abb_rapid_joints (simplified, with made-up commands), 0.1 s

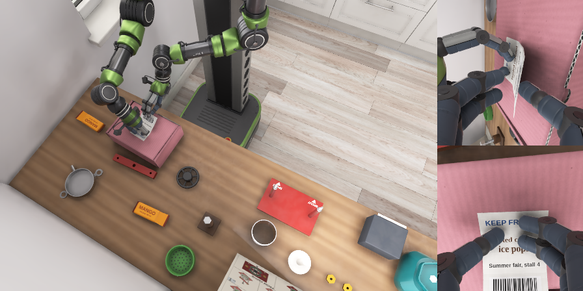R joints -11 10 77 39 -78 98, 518 -68 899, 1 0 -100, -5 -100 0, 14, tips 0 -15 143, 12 17 145, -12 15 145. L joints -55 -6 90 -18 -72 56, 437 -64 928, 88 -5 -47, -47 3 -88, 15, tips 0 17 146, 12 -15 146, -12 -15 147. Torso joints 800. Base. Camera 799 508 1965, -32 -22 -92, -46 88 -5
T_ROB_R: MoveAbsJ [-10.8,9.7,77.1,39.5,-78.3,98.3], v10, fine, tool0;
T_ROB_R: g_MoveTo 13.9;
T_ROB_R: Set_thumb [0.0,-14.8,143.3];
T_ROB_R: Set_index [11.5,17.4,144.7];
T_ROB_R: Set_middle [-11.5,15.0,144.9];
T_ROB_L: MoveAbsJ [-55.0,-5.7,90.3,-18.2,-71.7,55.7], v10, fine, tool0;
T_ROB_L: g_MoveTo 15.1;
T_ROB_L: Set_thumb [0.0,17.3,145.5];
T_ROB_L: Set_index [11.5,-14.8,146.3];
T_ROB_L: Set_middle [-11.5,-15.1,146.7];
Set_torso [799.6];
Set_base [0.0,0.0,0.0];

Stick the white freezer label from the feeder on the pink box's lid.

T_ROB_R: MoveAbsJ [-10.7,10.3,74.6,40.0,-77.4,97.2], v100, fine, tool0;
T_ROB_R: g_MoveTo 21.6;
T_ROB_R: Set_thumb [0.0,-19.5,145.1];
T_ROB_R: Set_index [11.5,18.9,146.5];
T_ROB_R: Set_middle [-11.5,18.9,146.4];
T_ROB_L: MoveAbsJ [-55.1,-5.8,90.5,-18.1,-71.8,55.7], v10, fine, tool0;
T_ROB_L: Set_thumb [0.0,16.7,145.1];
T_ROB_L: Set_index [11.5,-14.2,146.2];
T_ROB_L: Set_middle [-11.5,-15.0,146.7];
Set_torso [798.8];
Set_base [0.0,-0.2,0.0];
